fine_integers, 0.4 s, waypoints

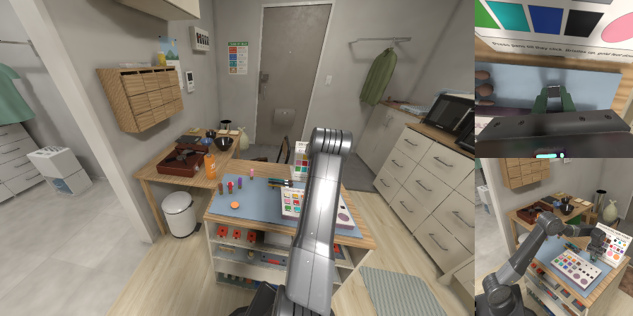R 715 91 32, 0 0 -100, 57 -82 0, 25. Base. Camera -94 53 639, 69 50 -52, 58 -81 0
71509,9054,3194,30006,9305,66,2469,0,0,0

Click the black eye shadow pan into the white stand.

69347,8572,7169,30088,8973,14,0,8,10,1
